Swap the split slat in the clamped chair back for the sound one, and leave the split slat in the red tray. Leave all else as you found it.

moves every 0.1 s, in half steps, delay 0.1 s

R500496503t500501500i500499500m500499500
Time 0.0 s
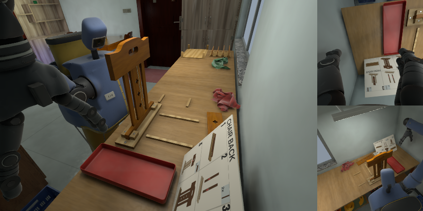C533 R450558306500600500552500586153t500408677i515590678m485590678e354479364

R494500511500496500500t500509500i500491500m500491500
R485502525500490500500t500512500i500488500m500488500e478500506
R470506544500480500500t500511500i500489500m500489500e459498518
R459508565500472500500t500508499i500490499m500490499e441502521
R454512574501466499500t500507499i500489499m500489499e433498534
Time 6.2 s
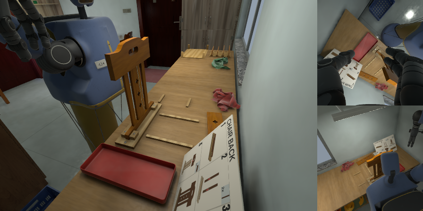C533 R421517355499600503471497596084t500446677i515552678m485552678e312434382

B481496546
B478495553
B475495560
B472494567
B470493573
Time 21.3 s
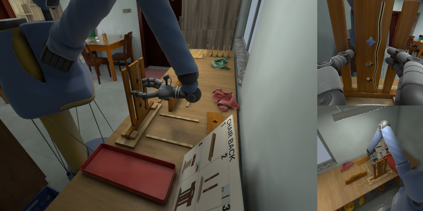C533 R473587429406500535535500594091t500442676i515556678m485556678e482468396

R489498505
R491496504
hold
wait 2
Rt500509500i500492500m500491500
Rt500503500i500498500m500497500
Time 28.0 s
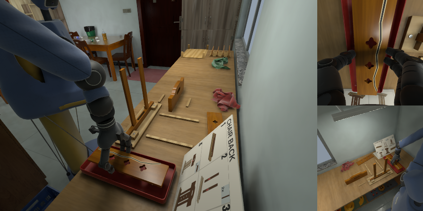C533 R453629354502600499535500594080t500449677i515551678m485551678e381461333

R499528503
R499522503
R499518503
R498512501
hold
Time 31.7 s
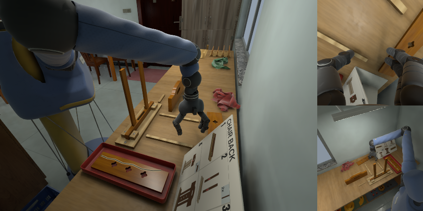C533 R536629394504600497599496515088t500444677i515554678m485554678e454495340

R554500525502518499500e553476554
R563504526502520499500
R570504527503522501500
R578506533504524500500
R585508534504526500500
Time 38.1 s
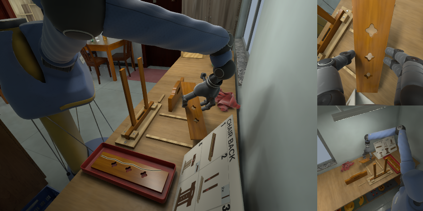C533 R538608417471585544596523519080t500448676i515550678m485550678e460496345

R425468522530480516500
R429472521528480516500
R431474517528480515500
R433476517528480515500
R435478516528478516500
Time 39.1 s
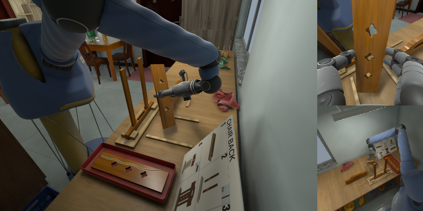C533 R503595425433544559573523565080t500448676i515550678m485550678e460493347

R448480511526476515500
R447480509526478515500
R447480509523478514500e564436645
R448480506523476514500e556450635
R449478508523476514500e548464621
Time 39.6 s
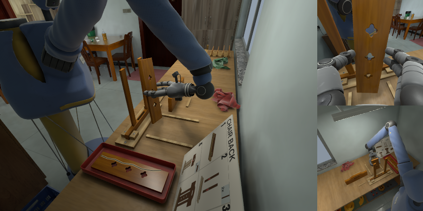C533 R489589427417521551554514583080t500448676i515550678m485550678e474474376

R449480508523478514500e542480602
R449484508523480514500e535492581
R454492508519484509500e523504545
R461502510511490506500e512512508
R471506508505494502500e505516487
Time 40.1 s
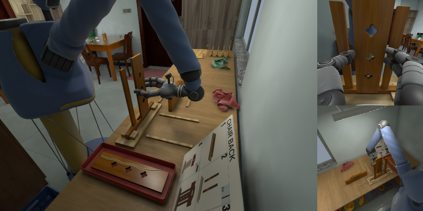C533 R476586429407501537537501593080t500448676i515550678m485550678e482467398

R479506507e502516478
R487502505e500512485
R495498504e504510494
Re507508501
hold
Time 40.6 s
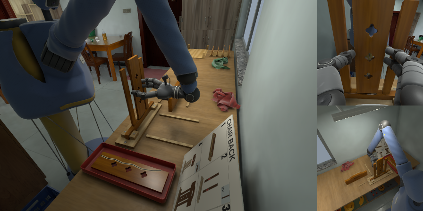C533 R473587430406500535535500594080t500448676i515550678m485550678e481468395

hold
hold
R496496500
R494496500
hold
hold
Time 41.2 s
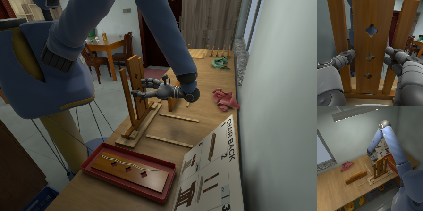C533 R472587430406501535535500594080t500448676i515550678m485550678e481468394

hold
R496498502
R494500500499502503500e503516486
R492504501e501520476
R494506500e503518481
R496506502e505518487
R497508503e506518489
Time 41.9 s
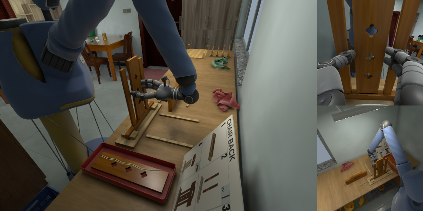C533 R471588429407499536536501593080t500448676i515550678m485550678e480470390

R497508503e506518489
R498508501e506518489
R497508499
R498508501
R496506502
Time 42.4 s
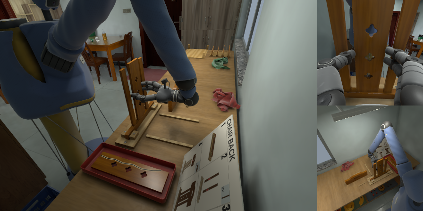C533 R472591430407499536536501593080t500448676i515550678m485550678e480473387

R496506502
R496508502
R498508501
R498504501
R496496502
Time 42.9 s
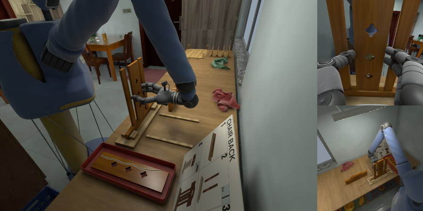C533 R472594430407499536536501593080t500448676i515550678m485550678e482475387

hold
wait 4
R498498501t500520497i500484498m500485498
Rt500506500i500495500m500495500
Rt500499500i500501500m500501500
R498498501t500498500i500502500m500502500
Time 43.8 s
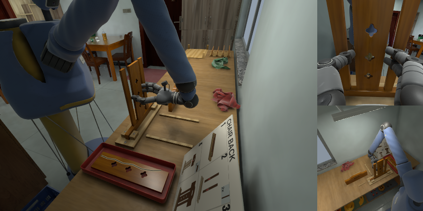C533 R472594430407499536536501593082t500446677i515551678m485551678e482475387

Rt500497500i500503500m500503500
Rt500497500i500503500m500503500
Ri500503500m500503500
hold
R498496501
R500496500
R506496498
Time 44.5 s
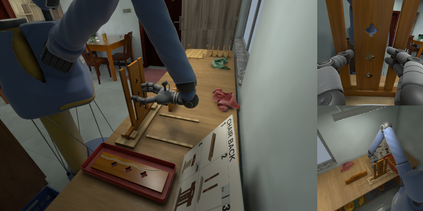C533 R472594429407499536536501593090t500443676i515555678m485555678e482475387

R516496496
R526496496501502497500e505514491
R540498507502502488500e493518466
R546500522504504479500e484516457
R542502539507508471500e477516449
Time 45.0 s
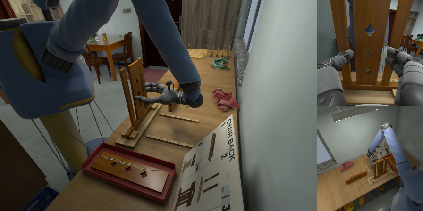C533 R478594429407503537537499593090t500443676i515555678m485555678e481477384

R535502553510510466500
R528500558510510466500
R525500557510510466500
R522502554509508464500
R519500551509504464500
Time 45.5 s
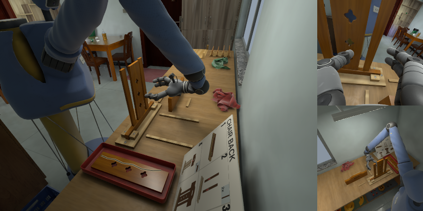C533 R489596442414525544540479589090t500443676i515555678m485555678e473479371

R516496550509502464500
R513496549510500461500
R512496545510498461500
R509496542509496464500
R510494539507492465500
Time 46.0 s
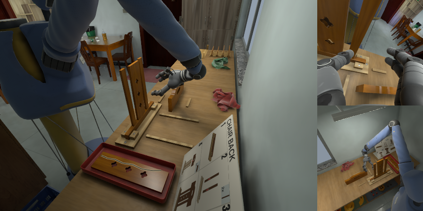C533 R494597456426548547529459587090t500443676i515555678m485555678e468472370

R509494537507490465500
R508494536507488465500
R507494532506486467500e491472521
R507494532504484468500e493480514
R510494528504482468500e495482515
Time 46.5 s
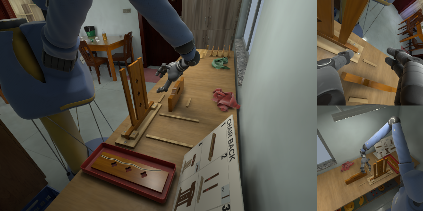C533 R497597465440567544504448585090t500443676i515555678m485555678e465461378

R510492529502480469500e497482519
R509494527500480470500e498484520
R509496527499478472500e501484523
R511494526499476472500e504486524
R514496524499474472500e506488526
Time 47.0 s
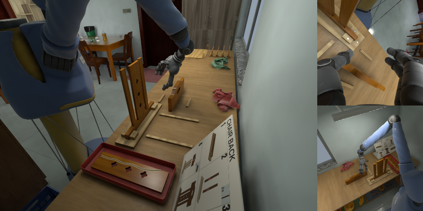C533 R501597472453581535473449582090t500443676i515555678m485555678e463456383

R516496524497474473500e510490529
R516498524496474476500e513492531
R519498525495474476500e514494533
R521500526495472476500e517496536
R524500527495472476500e520498537
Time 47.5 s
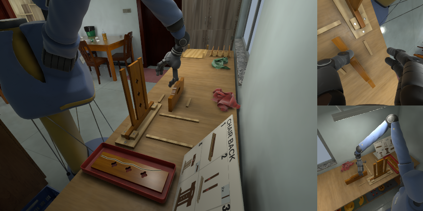C533 R507597478466591523443460572090t500443676i515555678m485555678e465452391

R529502527493472477500e523500540
R531504528493472477500e526504543
R534508529491472478500e529506544
R536510530491472478500e532512545
R539516532491472478500e538524540
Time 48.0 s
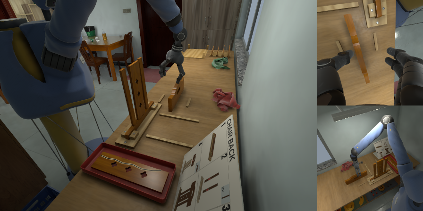C533 R516599485481598510419479554090t500443676i515555678m485555678e471452403

R541518531492474480500e542534528
R531518524495480483500e539540512
R519514516497488488500e530536500
R508506508500494494500e518524497
hold
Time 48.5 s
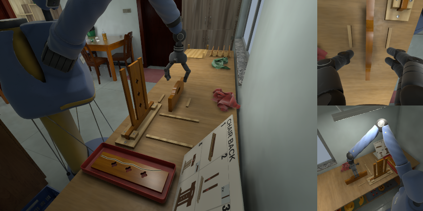C533 R526604492495600501407495537090t500443676i515555678m485555678e480459409

hold
hold
R496516500499500498500t500505500i500495500m500495500e520528490
R496534500t500512500i500488500m500488500e534554477
R496552500t500512500i500488500m500488500e545576473
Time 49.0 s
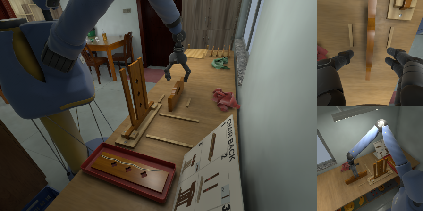C533 R526606492497600501407497536089t500443676i515555678m485555678e482462408

R497562499t500512500i500488500m500488500e544574482
R497566499t500512500i500488500m500488500e536556498
R496562502t500512500i500488500m500488500e529544508
R495556504t500512500i500488500m500488500
R496552502t500512500i500488500m500488500
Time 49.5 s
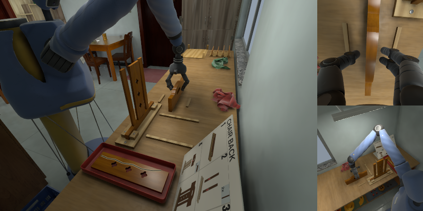C533 R526623492497600501407497536052t500462677i515536678m485536678e491477406

R497542499t500512500i500488500m500488500
R498530501t500512500i500488500m500488500
R498514501t500501500i500499500m500499500
Rt500507498i500495499m500495499
Rt500515494i500489496m500489496
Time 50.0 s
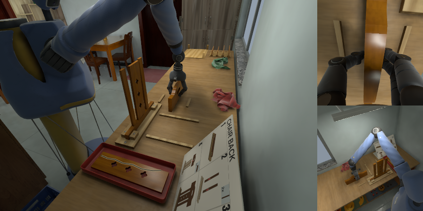C533 R526634492497600501407497536021t500478677i515521678m485521678e495483408

Rt500525489i500480493m500481493
Ri500481493m500481493
Rt500523490
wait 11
R498480501
R496464502
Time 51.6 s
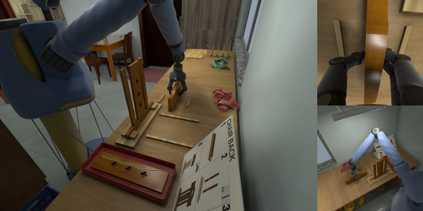C533 R526633492497600501407497536017t500480676i515520678m485520678e495483408

R493448499
R487436490502500499500
R474420474504500498500e461474442
R462412460504500500500e450474421
R459406454504500500500e444474417
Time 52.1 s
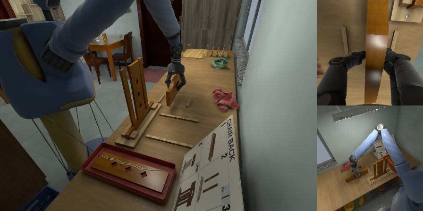C533 R522618488498600503407497536017t500480676i515520678m485520678e488476400

R463402457504500500500
R467398462503500501500
R470398463502500504500
R471396466502500504500
R471396466e445480449
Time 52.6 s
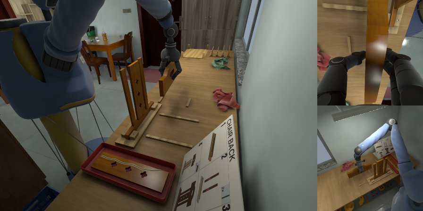C533 R513592476497600507407495535017t500480676i515520678m485520678e471467379

R471394466499498503500
R470396469
R466396471499500503500
R464396470
R458400466497500503500
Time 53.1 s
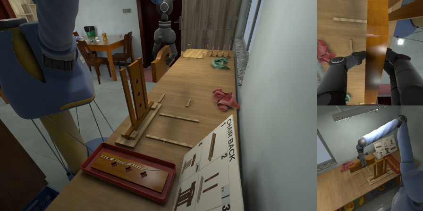C533 R505564467496600508406493535017t500480676i515520678m485520678e455460367

R451406464e445482473
R441414462497500503500
R432424456495500504500
R422436452494500502500
R415452451494500500500
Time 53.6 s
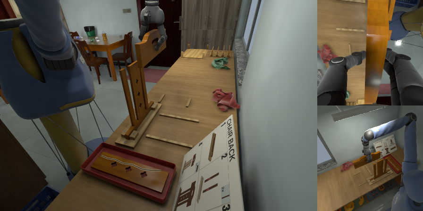C533 R490542456495600506407493535017t500480676i515520678m485520678e437455358

R413472452494500500500
R416486453494500500500e442516455
R419502451e433518454
R421514450496500500500e426520452
R433524452496502500500e429518458
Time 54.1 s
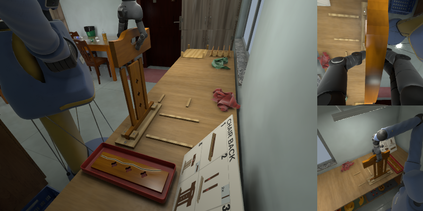C533 R468539442496600503406495535017t500480676i515520678m485520678e419458344

R458532455e431508470
R484526467498500501500e445494486
R504510483e466486501
R512492493e479482511
R512482497e476478514
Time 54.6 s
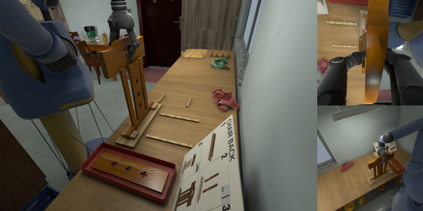C533 R462546433496600502407496536017t500480676i515520678m485520678e404458339

R509476496499500498500e471476514
R509472496e472474516
R515476494e473472520
R520488492e473470524
R517496495e478476520
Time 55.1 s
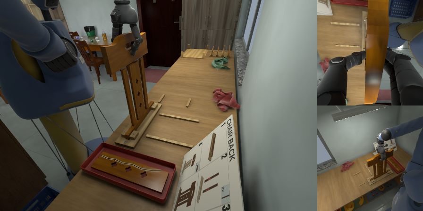C533 R466541431497600501407496536017t500480676i515520678m485520678e397450344

Re488490507
hold
R496494500
hold
R496496502
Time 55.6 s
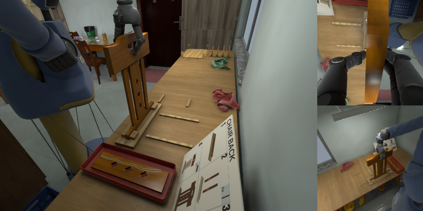C533 R468542430497600501407497536017t500480676i515520678m485520678e394446347

R497500499503500501500
R497504499
R497504499
R496504500
R496506502
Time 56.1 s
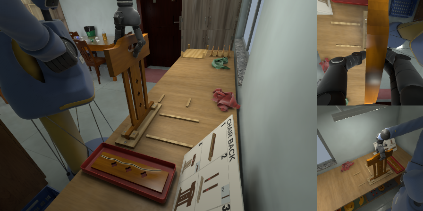C533 R468543429496600503407496536017t500480676i515520678m485520678e395448346

R496506502
R496504502
R496504502
R496506502
R496506502
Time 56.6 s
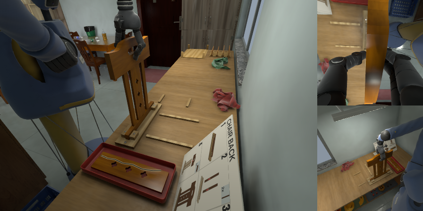C533 R468546429496600502407496536017t500480676i515520678m485520678e396450345

R496506502
R496494502
hold
hold
hold
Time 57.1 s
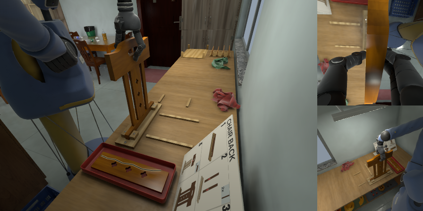C533 R468547429496600503407496536017t500480676i515520678m485520678e397450344

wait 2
Rt500520491i500483493m500483493
Rt500509496i500492497m500492497
R498490501t500499500i500501500m500501500
R498480501t500498500i500502500m500502500
R497454503t500498500i500503500m500503500
R495430504t500497500i500504500m500504500
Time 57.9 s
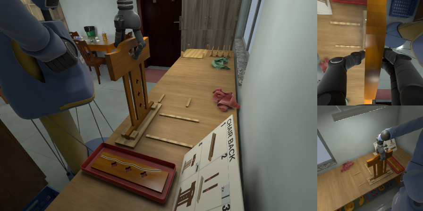C533 R468544429496600503407496536022t500478676i515522678m485522678e396449345

R494414502t500490500i500509500m500509500
R495406504t500482500i500517500m500517500
R490412517t500484500i500515500m500515500
R480430536
R469458560
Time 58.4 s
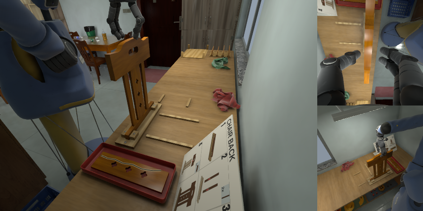C533 R467522432497600503407496536055t500461676i515538678m485538678e385439354

R459480580
R454490588i500501500
R452492589
R454492588e556512494
R456492583e565516490
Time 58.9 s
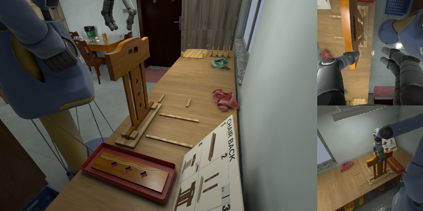C533 R456517454497600501407497536059t500459676i515540678m485540678e386433362

R468494563
R476494542
R483496522
hold
hold
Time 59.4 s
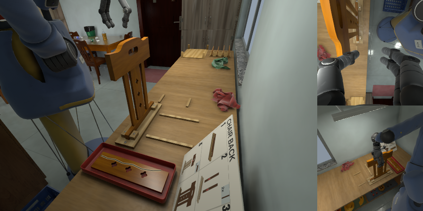C533 R449516466497600502407497536060t500459676i515540678m485540678e395433364

hold
hold
hold
R495498504
hold
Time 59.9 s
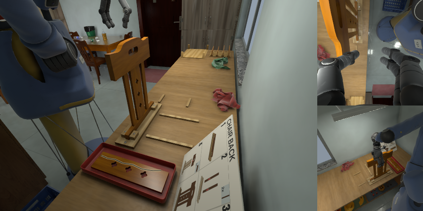C533 R450516466496600502407496536060t500459676i515540678m485540678e396433363

R497498503
hold
hold
hold
hold
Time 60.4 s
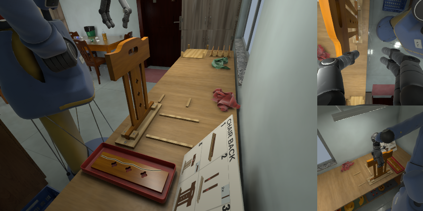C533 R450516466496600503407496536060t500459676i515540678m485540678e396433363

hold
hold
hold
hold
hold
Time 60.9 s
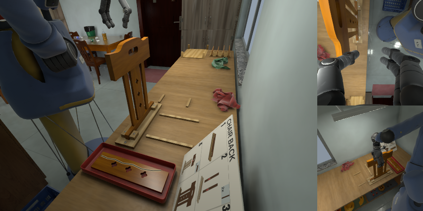C533 R450516466496600503407496536060t500459676i515540678m485540678e396433363

done
